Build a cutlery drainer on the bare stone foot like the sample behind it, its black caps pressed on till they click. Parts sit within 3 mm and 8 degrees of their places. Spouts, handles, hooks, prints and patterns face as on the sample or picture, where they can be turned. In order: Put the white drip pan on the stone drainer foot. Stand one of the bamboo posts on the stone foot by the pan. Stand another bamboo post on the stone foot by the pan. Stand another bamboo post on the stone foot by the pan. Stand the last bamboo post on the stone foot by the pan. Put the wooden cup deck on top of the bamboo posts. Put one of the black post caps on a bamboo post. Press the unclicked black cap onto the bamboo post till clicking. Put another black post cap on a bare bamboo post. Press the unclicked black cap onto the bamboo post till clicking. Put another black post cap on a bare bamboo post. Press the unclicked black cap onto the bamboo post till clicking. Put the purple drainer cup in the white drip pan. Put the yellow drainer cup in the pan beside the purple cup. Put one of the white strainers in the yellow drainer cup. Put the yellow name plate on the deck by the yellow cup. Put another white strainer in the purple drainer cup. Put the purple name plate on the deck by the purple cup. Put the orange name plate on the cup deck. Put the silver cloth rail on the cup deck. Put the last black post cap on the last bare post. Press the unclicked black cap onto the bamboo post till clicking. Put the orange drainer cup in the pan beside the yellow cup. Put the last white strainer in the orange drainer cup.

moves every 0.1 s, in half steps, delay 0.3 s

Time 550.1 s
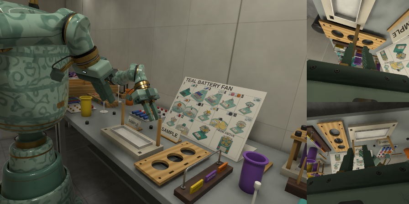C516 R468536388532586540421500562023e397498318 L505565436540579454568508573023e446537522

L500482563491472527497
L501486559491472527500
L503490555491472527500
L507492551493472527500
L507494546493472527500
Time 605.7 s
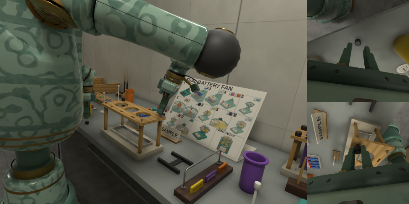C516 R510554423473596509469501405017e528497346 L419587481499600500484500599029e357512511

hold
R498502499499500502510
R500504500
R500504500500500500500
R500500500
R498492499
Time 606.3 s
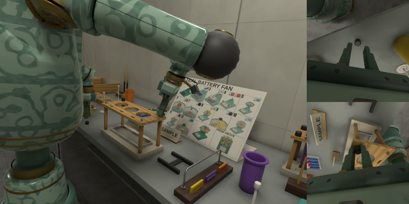C516 R510556423472596509469500405027e528498346 L419587481499600500484500599029e357512511

R498482499
R500478500
R500476500501500498473
R501486498498500490500
R501494498493500480500
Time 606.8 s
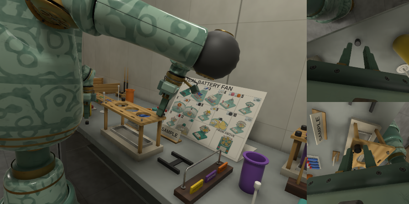C516 R510554423473596509469500405027e529497346 L419587481499600500484500599029e357512511

R500498500491500475500
R502498501492500473500
R502500501491500475500
R501500498493500475500
R501506498495500485500
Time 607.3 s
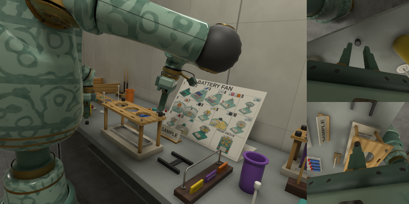C516 R510551423489599504469501405000e530494350 L419587481499600500484500599029e357512511

R498512499
R500518500
R500516500
R499518497
R499524497
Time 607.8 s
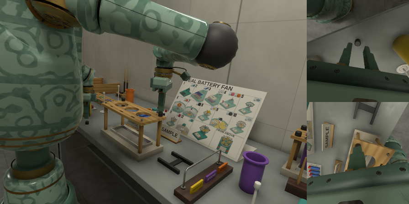C516 R510553423500600501469501405000e530494353 L419587481499600500484500599029e357512511

R499526497
R499526497
hold
R500526496
hold
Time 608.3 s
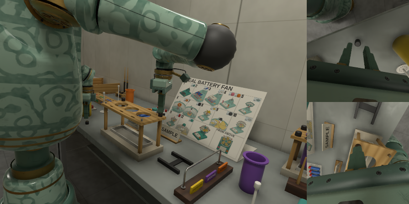C516 R510553424501600501469502405000e530494354 L418587481499600500484500599029e357512511

hold
R500520496 L502506501
R500510496 L502516501
R500496496 L503530499
R501480498 L503536499
R500472500 L500530500
R498476499 L498522499
L500510500
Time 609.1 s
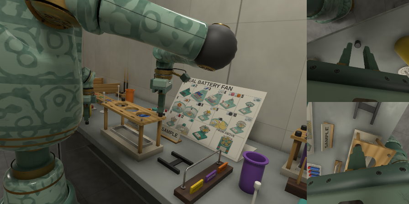C516 R510553423500600500469500405000e530493354 L419592481498600500484500599029e358515509

R501496498
L500500500
L498500499500500500471
hold
hold
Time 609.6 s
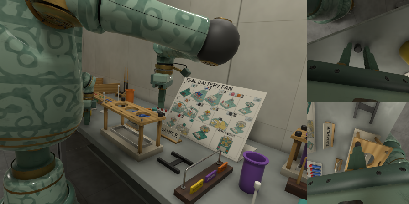C516 R510549423500600501469501405000e530491353 L419596481498600500484500599029e358516508

hold
hold
hold
R509496493500504500540 L500486500
R524494484500512500540 L500468500500502500500
R551492467500522500540 L503442497500512500500
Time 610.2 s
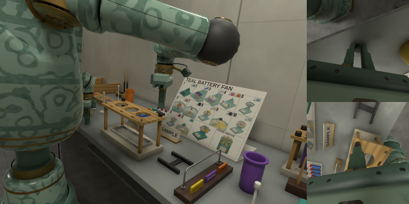C516 R510549423500600501469501405000e530491353 L419596481498600500484500599017e358516508

R573492450500528500540 L509420493502524501500
R586492441500530500540 L518408484502532501500
R592494437500530500540 L529408473500536500500
R594496437500526500540 L542414463500538500500
R596496438501524498540 L554422455499538502500
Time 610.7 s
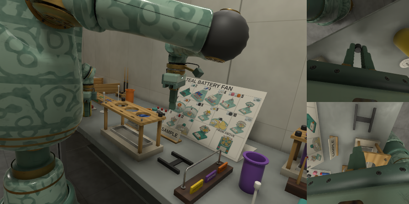C516 R525547413500600501451501413022e530488341 L421580480499600501498499600017e359510512

R594498437499524497520 L564434447499534502500
R594502436498524499500 L569442440500530500500
R592508437500526500500 L570448436500526500500
R592514437500528500500 L570452436500524500500
R591522439501530498500 L563464444500526500500
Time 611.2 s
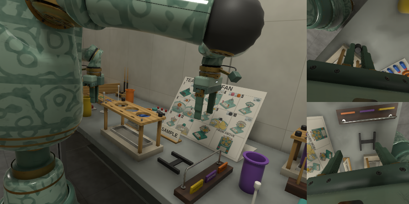C516 R552547395500600500431500428082e527485328 L437559466499600501532499595017e382507515

R588532441499532497500 L551476456498530499500e571496476
R582544445499532497500 L531490474498524499500e538506481
R570550453501532498500 L511498489498514499500e513508490
R548544468501524498500 L501502498500506500500
R529530482499516497500 L498502499500502500500
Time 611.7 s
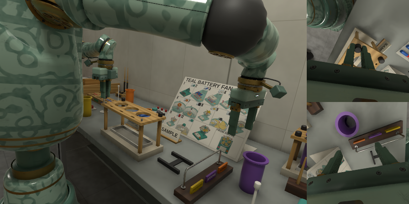C516 R573554380500600500415500448082e526487326 L450552455499600501551500586017e405504510

R511516494
hold
R499500502500500500500 L499498502
hold
hold
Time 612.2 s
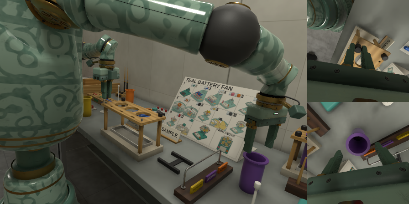C516 R580561375501600500409501459082e526490329 L450553455499600500554500584017e405505509

hold
L498500499
hold
R497498501 L496500498
hold
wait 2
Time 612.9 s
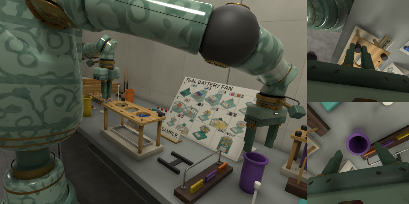C516 R580561376500600500409500459082e527490329 L450553455499600500553500585017e405505509

L500506500
L499514497
L499516497
L499516497
L498512499
L500508500
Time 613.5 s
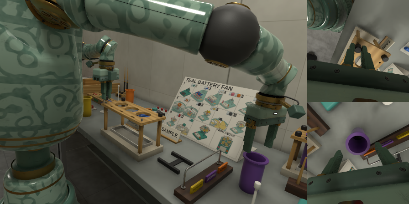C516 R580561376500600500409500459082e527490329 L450555454499600500554500584017e404507509

hold
hold
L498500499
hold
L498500499500500500510
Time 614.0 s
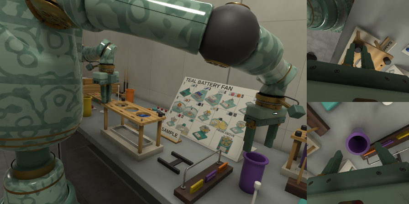C516 R580561376500600500409500459082e527490329 L450557454499600500553500584017e404508508

L500502500
L500504500
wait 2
L498492499
L497484501
L497478501
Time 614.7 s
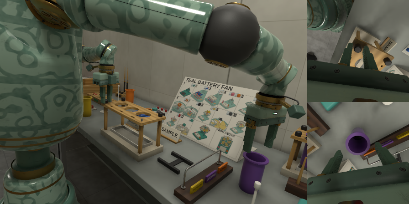C516 R580561376500600500409500459082e527490329 L450558454499600500553500585027e404509508

L499478502500500500473
L498486499
L500496500
L500504500
L500508500
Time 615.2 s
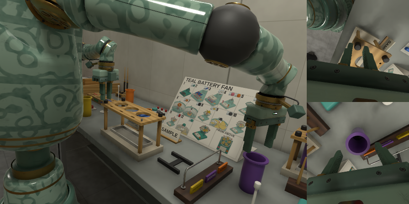C516 R580561376500600500409500459082e527490329 L450554454499600500554500584000e405505509

L498512499
L498514499
L497518501e490520493
R500500500 L497522501500500500500
L497522501
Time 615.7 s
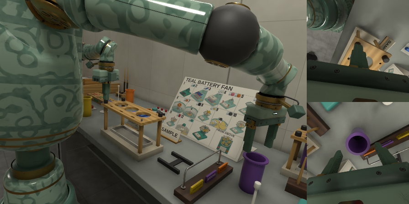C516 R580561375500600500409501459082e527490329 L450555454499600500554500584000e404506509

L497524501
hold
hold
R501506503 L497518501
R501514503 L497508501
R501524503 L497494501
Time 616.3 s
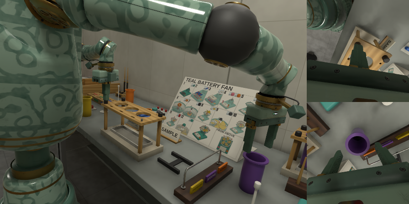C516 R580561375500600500409501459082e527490329 L450555454500600501554499584000e404507509

R501530503 L498478499
R500526500 L499472497
R498518499 L501476498
R498510499 L500488500
hold
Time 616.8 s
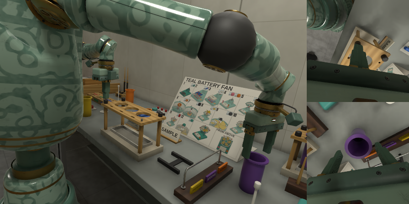C516 R581567376500600500409500459082e527493331 L450552454499600500554500584000e405504510

hold
R500498500500500500483
hold
hold
hold
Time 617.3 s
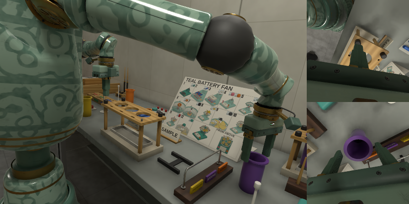C516 R580568376500600500409500459068e526493331 L450550454499600500554500584000e406503510

hold
R498498499500500500495
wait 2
R500500500
hold
R500496500 L497500501500500500540
R500484500 L492498510500506500540
R498466499500502500500 L484496522500510500540
R495436502501510498500 L466494544500518500540e443504522
R489412506499518497500 L449496565500524500540e410506527
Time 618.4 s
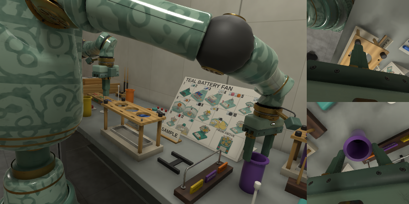C516 R581568376500600500409500459068e527493331 L450550455499600500554500584015e405503511

R475398513499524497500 L437502582500524500513e389504527
R460400522499526497500 L435506588500522500500e379498520
R444412531501528498500 L435510588502518501500e380492512
R432422538501526498500 L435510588502518501500e379486503
R419434544500524500500 L434512589502518501500
